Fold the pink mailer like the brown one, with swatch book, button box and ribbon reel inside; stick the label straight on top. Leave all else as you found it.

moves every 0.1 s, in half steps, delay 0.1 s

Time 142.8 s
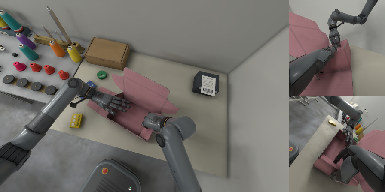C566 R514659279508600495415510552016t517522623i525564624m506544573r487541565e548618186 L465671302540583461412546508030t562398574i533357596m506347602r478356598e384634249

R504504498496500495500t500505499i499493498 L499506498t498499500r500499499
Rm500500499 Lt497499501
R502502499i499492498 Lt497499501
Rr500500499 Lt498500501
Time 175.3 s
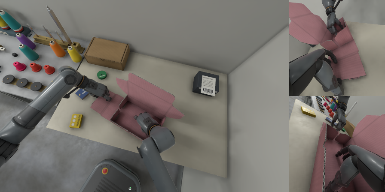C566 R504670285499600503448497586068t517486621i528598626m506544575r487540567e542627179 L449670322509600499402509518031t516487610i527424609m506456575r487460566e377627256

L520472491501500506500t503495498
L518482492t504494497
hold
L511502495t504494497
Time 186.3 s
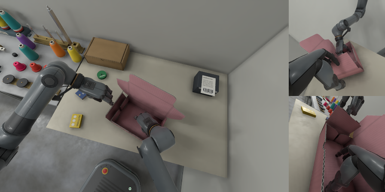C566 R504670285499600502448498585066t517488621i528597626m506544575r487540567e542627179 L462642307529596493407529524033t517491624i526426625m506456575r487460566e376629252

Ri500497500 L555528481495524483500t500496500i500504500
L543542488495524489500t500495500
Ri500498500 L533546495498522496500t500495500i500503500
L519544498503514507500t500495500i500503501
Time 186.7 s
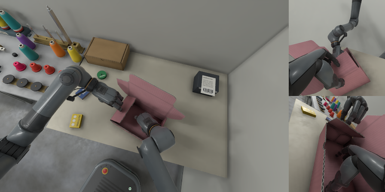C566 R504670285499600502448498585066t517488621i528598625m506544575r487540567e542627179 L475646301537591482418541540025t517485624i525431624m506456575r487460566e384631255

L509540501507504517500t500495500
Ri500497501 L508536499512500523500t500495500i500505500
Ri500496501 L511532495517500530500t500495500i500502499
L509522496519498533500t500495500
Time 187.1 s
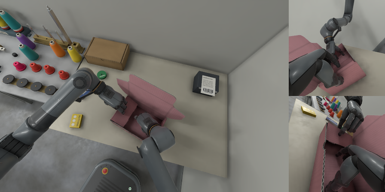C566 R504670285499600502448498585066t517488621i528598625m506544575r487540567e542627179 L476653300527595485417531546018t517480624i525434625m506456575r487460566e387630257

L506512499517498534500t500495500
L504506500515500530500t500494499i499507499m500500499r500500499
L503506503514500527500t500495499m500500498
L502508504512500523500i499508499r500500498
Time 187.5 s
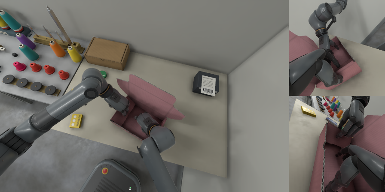C566 R504670285499600502448498585066t517488621i528598626m506544575r487540567e542627179 L477656300501600499412501548013t517476624i525436624m506456574r487460566e388627262

L500508504511500519500t501493499i500507499m500500498r500500498
L500508504508500514500t501492498i500506498m500500498
L498506505507500510500t501491498i500507498m500500498r500500498
Ri500496501 Lt500492498i499509497m500500498
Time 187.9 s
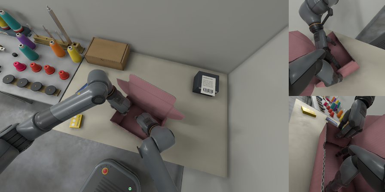C566 R504670285499600502448498585066t517488621i528598626m506544575r487540567e542627179 L476657300488599507413486547007t517472623i525440624m506456572r487460564e390625264

Lt500493499i499510497
Lt501492498i499511496m500500499
Lt501491498i499512496m500500499r500499499
Lt501489497i499513495
Lt501489497i499514495m500500499
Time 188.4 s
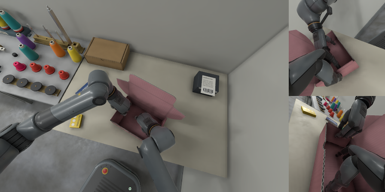C566 R504670285499600502448498585066t517488621i528598626m506544575r487540567e542627179 L476657300487599508413485547005t517470623i525441624m506456570r487459562e390624265

Lt501487497i499515494r500500499
L500504504497502499500i499516494m500500499
L498502505493502488500t502485496i499517493m500500498r500500499
Ri500497500 L494500507485500476500t502484495i499518493r500500498e487516480
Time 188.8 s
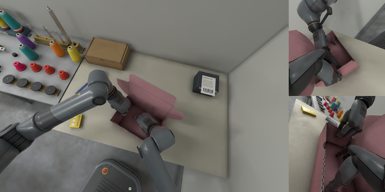C566 R504670285499600502448498585066t517488621i528598626m506544575r487540567e542627179 L476657300487599508413485547004t517470623i525441624m506456569r487459561e390624265

L492498508483500470500t502483495i499519492m500500497r500499497e486520473
L494498507482500468500t501486496i498517493m500500497
L496500506481500467500t501489497i499517494r500499498
Ri500496501 L496502506481500467500t501490497i499515494m500499498r500499498
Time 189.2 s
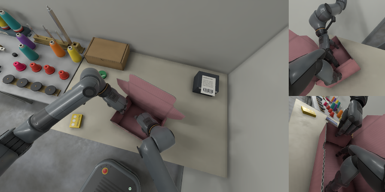C566 R504670285499600502448498585066t517488621i528598625m506544575r487540567e542627179 L475657301508600496412509547002t517467622i525442624m506456566r487458559e387628260

Ri500495501 L496506506481500467500
Ri499494502 L497510503482500468500t501491497i499514494
L497516503484500472500i499513495m500500499
Ri499493501 L499522503488502477500t501492498
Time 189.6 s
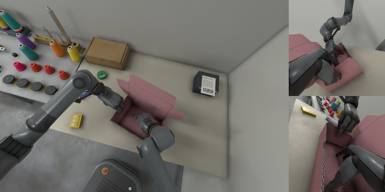C566 R504670285499600502448498585066t517488621i528598625m506544575r487540567e542627179 L475656301529594485417533545002t517467622i524442625m506455564r486457557e386631255

Ri499494501 L503528501493502488500t501493499i499513495
L507532497t501495499
L509534496501500506500t501492499
L511538495503502512500
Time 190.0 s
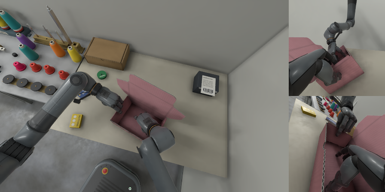C566 R504670285500600502448498585066t517488621i528598626m506544575r487540567e542627179 L475657301542588479423547542002t517467622i525441625m506455563r486457557e387632253

L511536495504502514500
Ri499495501 L513542495504502515500
L513544495505500517500
L513546495503500518500
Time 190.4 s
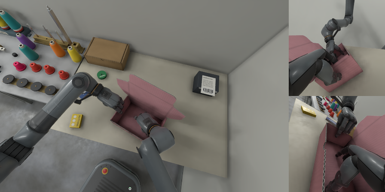C566 R504670284500600503448498586066t516488621i528597626m506544575r487540567e542627179 L475659301536592483419539544002t516468623i524444624m506454561r486457557e387632254

L511544495501502513500i500507497
Ri500496501 Lt502490497
Rt503504501
hold
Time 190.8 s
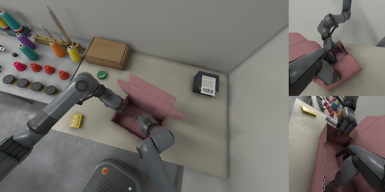C566 R504670284500600502448498586066t516488621i528597626m506544575r487540567e542627179 L475660301529595488417532546002t516469623i524447623m506454561r486457557e387631255

hold
Rt504503501i500497500
hold
hold
hold
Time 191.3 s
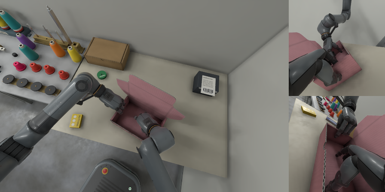C566 R504670284500600502448498586066t516489622i528598625m506544575r487540567e542627179 L476660301529595488417532546002t516469623i524448623m506454561r486457557e387631255

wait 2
Ri499495501
hold
Ri499494501
Rt505503500
hold
Ri499493502
hold
Ri499492502
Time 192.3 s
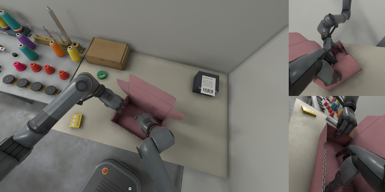C566 R504670284500600502448498585066t517488621i528598626m506544575r487540567e542627179 L476660301529595488417532546002t516469623i524448623m506454561r486457557e387631255

Rt505503501
Ri499493501
Ri499494501
Ri499495500
Ri499496501
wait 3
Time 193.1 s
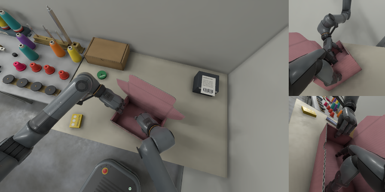C566 R504670284500600503448498585066t517488621i528597626m506544575r487540567e542627179 L476660301529595488417532546002t516469622i524448623m506454561r486457557e387631255

Ri500497500
Ri500498500
hold
Ri500498500
hold
Rt506503501
hold
Ri500497501
Ri500496501
Lt502490498
L507540497t501495499i500503499m500500502
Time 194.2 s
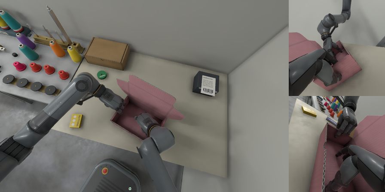C566 R504670284500600502448498585066t517489622i528598625m506544575r487540567e542627179 L476660301529595488417532546002t516470623i524448623m506454561r486457557e387631255

Ri500495501 L509544496t500501500i500499500m500500501
L507546497
L507548497t500501500i500498500m500500501
L506548498494500507500i500497500
Ri499494501 L504548498t500501500i500494501m500500504r500500501
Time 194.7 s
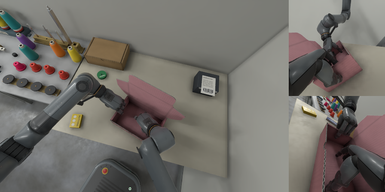C566 R504670284500600502448498585065t517489622i528598625m506544575r487540567e542627179 L476660300530595488417532546007t516474623i524446623m506455559r486457557e387631255

Lt501507500i501485502m500501510r500502504
L502550499t501514500i502481502m500501512r500503506
R500526500 L500530500t501515500i501484501m500499515r500502507
Ri499494501 L499498503t501506500i501491500m500499518r500501506
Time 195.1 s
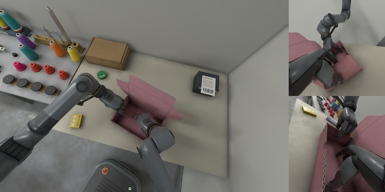C566 R504670284500600503448498585065t517489622i528597626m506544575r487540567e542627179 L476660301530595488417532546024t516484623i526430625m506456560r487459561e387632255

R502526499 L504486500t500498500i500496500m500498516
L504490500m500499515r500500502
Rt503504501i499495501 Lm500497511
L501504502498500501500m500499502
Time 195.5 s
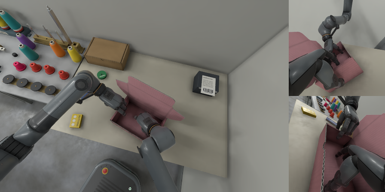C566 R504670285499600502448498585065t520488622i528596626m506544575r487540567e542627179 L476657300528595486417531546029t517485623i526424625m506456580r487460566e387631256

R501526497t501503500 L501506502m500498499
hold
Rt500503500 Lm500500498
Lm500501498
Rt499504501 Lm500501498
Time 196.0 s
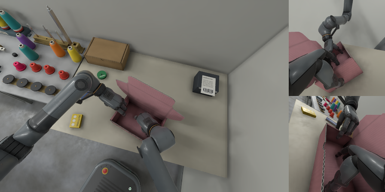C566 R504670285499600502448497585065t520488621i528596626m506544575r487540567e542627179 L476658300527595485417531545029t517484623i526424625m506453581r487460566e387631256

Lm500501497
Rt499504501 Lm500501497
Rt498505501 Lm500502496
Lm500502498
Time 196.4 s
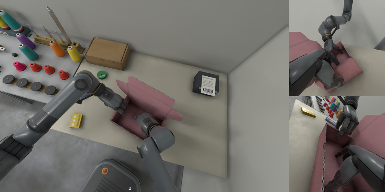C566 R503670285499600503448497586065t519487621i528595626m506544575r487540567e541628179 L475658300527595485416531545029t517484623i526424625m506455577r487460566e387631256

R503526497i500496501 L503504503
Rt498505501i500497501
R503526497 L503502503
Rt497504500
Ri500498500
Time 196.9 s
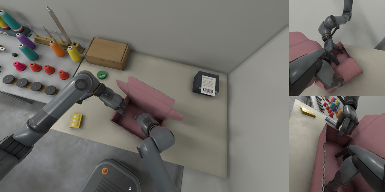C566 R503670285499600502449497586065t519488621i528595626m506544575r487540567e541628179 L476658300527595485416531545028t517484623i526424625m506456575r487460566e387631256

Ri500499500
Rt496504501i500500499
hold
hold
Rt496505501
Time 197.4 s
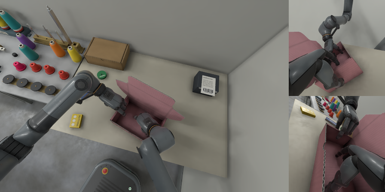C566 R503670285499600502449497586066t518487621i528595626m506544575r487540567e541628179 L476658300527595485416531545028t517484623i526424625m506456575r487460566e387631256

hold
Ri500499501
Ri500498501
Ri500497501
Rt496504501
Rt495505501
Rt495505500
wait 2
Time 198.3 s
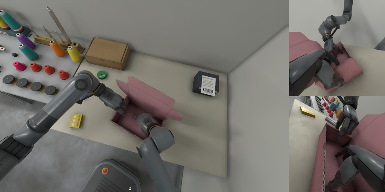C566 R503670285499600502449497586065t517488621i528595626m506544575r487540567e541628179 L476658300527595485416531545028t517484623i526424625m506456575r487460566e387631256

Rt496505501
L502504504
hold
hold
Rt495505500
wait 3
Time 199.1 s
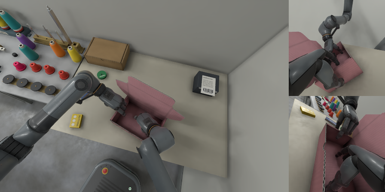C566 R503670285499600502449498586065t517488621i528596626m506544575r487540567e541628179 L476658300527595486416531545028t517484623i526424625m506456575r487460566e387631256

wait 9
Ri500498501
hold
Ri500498500
Ri500499500
Ri500500499
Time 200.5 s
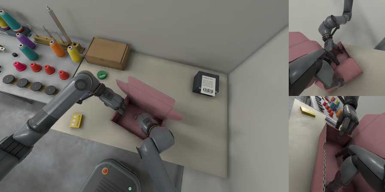C566 R503670284499600502449498586065t517488621i528596626m506544575r487540567e541628179 L476658300527595486416531545028t517484623i526424625m506456575r487460566e387631256

hold
Rt497504501i500501500
hold
Rt500503501i500500501
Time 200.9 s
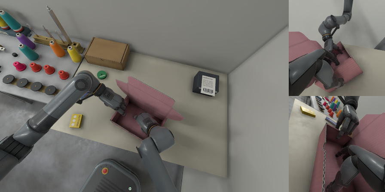C566 R503670285499600502449498586064t515489621i528596625m506544575r487540567e541628179 L476658300527595485416531545028t517484623i526424625m506456575r487460566e387631256

hold
Rt501502500i500500499
Ri500501499
Rt502502501i500503499
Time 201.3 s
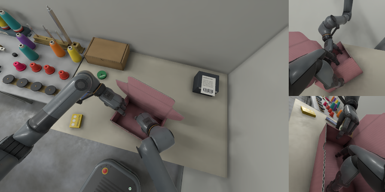C566 R503670285499600502448498586063t514490622i528596626m506544575r487540567e541627179 L476658300527595485416531545028t517484623i526424625m506456575r487460566e387631256

hold
R503524497t503502501
R504490494 L502486504
R501440493t504502501 L500462504
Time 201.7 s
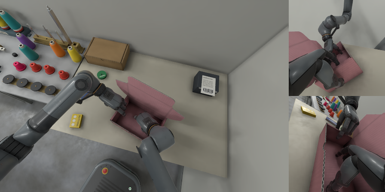C566 R503670285499600502448498585065t515490622i528598626m506544575r487540567e541627179 L476658300527595485416531545028t517484623i526424625m506456575r487460566e387631256

R499394494t502499500i500501499 L497440503
R502378490t500497500i501505499 L494428502
R523402482505510502500t499496500i501506499 L474438511502502504500
R552438473512526502500 L444460526503506507500
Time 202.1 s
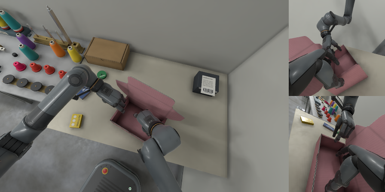C566 R504652283499600502448498586066t518490622i528600625m506544575r487540567e546623180 L475646301527595486416531545028t517484623i526424625m506456575r487460566e386629259

R576470465519538503500i500501500 L421490545507508510500
R590490461523542503500 L410516558508508514500
R597500456523544503500i500502499 L405530563509508516500
R598504456523546503500 L404538565511510515500
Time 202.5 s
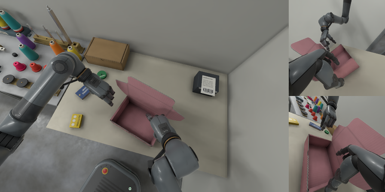C566 R519643277499599515471485595070t517487622i529604624m506544575r487540567e548625164 L459643310519597489417522551028t517484623i526424625m506456575r487460566e380623263

R596500459523546503500i500501500 L404542565511510515500
R593492462522546501500 L404542565509508516500
R588474471522546501500 L406542564509508516500
R580454479522544501500 L408542564511508515500
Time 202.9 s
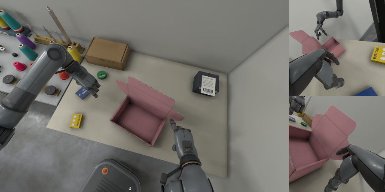C566 R539641268505595532505468595071t517487622i529606624m506544575r487540567e542630145 L438652325508600495419510557028t517484623i526424625m506456575r487460566e377616267

R554460488516532502500 L434528544507506512500
R523482497 L473512518
hold
hold
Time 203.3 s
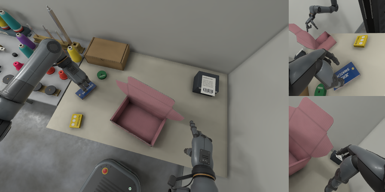C566 R551634266512591541526458587071t517487622i529605624m506544575r487540567e536633142 L424658335501600499421501561028t517484623i526424625m506456575r487460566e377612271

hold
hold
L499500498
L498498496
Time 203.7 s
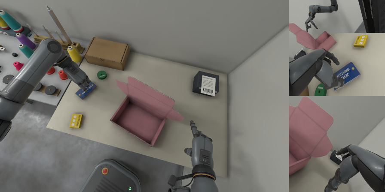C566 R551634266512591540526458587071t517487622i529605624m506544575r487540567e536633142 L424658335500600499421500561028t517484623i526424625m506456575r487460566e377612271

hold
hold
hold
hold
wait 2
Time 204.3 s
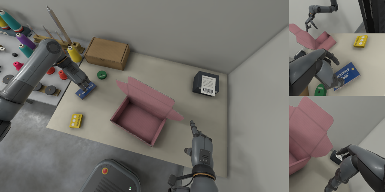C566 R551634266512591540526458587071t517487622i529605624m506544575r487540567e536633142 L424658334500600499421500561028t517484623i526423625m506456575r487460566e377612270

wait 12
Li500499500
Lt500502501i500496501m500500502r500500501
Lt500510502i501488502m500497518r500501510
Lt500519501i502480501m500483538r500495532
Lt500524498i502480499m500451545r498463552
Lt501519497i502483497m500441531r495437543
Lm500455511r495439521
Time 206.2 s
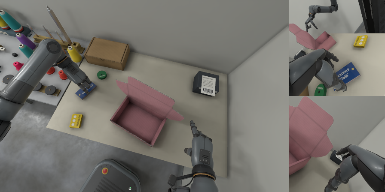C566 R551634266512591540526458587071t517487622i529605624m506544575r487540567e536633142 L424658334500600499421500561064t516502625i528404626m506440614r487454600e377612270

Lm500478500r497470502
Lr499487498
hold
hold
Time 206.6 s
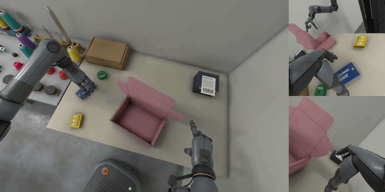C566 R551634266512591540526458587071t517487622i529605624m506544575r487540567e536633142 L424658334500600499421500561096t517513622i529395624m506394625r482397622e377612270

hold
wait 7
Rm500501508r500499504
Rm500509529r501499521
Ri500501500m500537546r499523547
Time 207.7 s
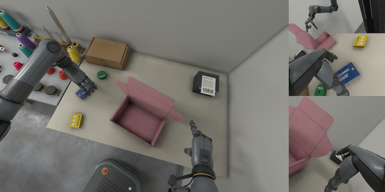C566 R551634266512591540526458587071t517487622i529605624m506543580r487539569e536633142 L424658334500600499421500561096t517513622i529395624m506393625r482393621e377612270

Rm500559539r496558549
Rm500553519r495560531
Rm500530503r496541508
Rm500511499r498520498
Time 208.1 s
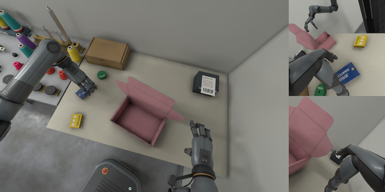C566 R551634266512591540526458587096t517487622i529605624m506600625r483593623e536633142 L424658334500600499421500561096t517513622i529395624m506393625r482393621e377612270

Rm500504500r499510499
hold
hold
hold
Rt500508502i500497501m500498500r500498500 L502514499500502500500t499492502i500502501m500502500r500502500
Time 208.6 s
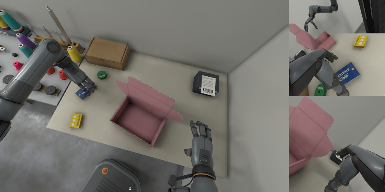C566 R551634266512591540526458587096t517487622i529605624m506607625r482607621e536633142 L424658334500600499421500561096t517513622i529395624m506393625r482393621e377612270

Rt500511502i499492501m500492500r501492500 L501526497t499489502i499508501m500508500r501508500
Ri499489501m500488500r501488500 L501532497500504500500i499512501m500512500r501512500
Rt500506500i499490499m500488500r501489500 L499530498t500494500i500505500m500511500r501511500
Rt499504500m500495500r500496500 L502526499502502499500t500497500i500503500m500505500r500504500
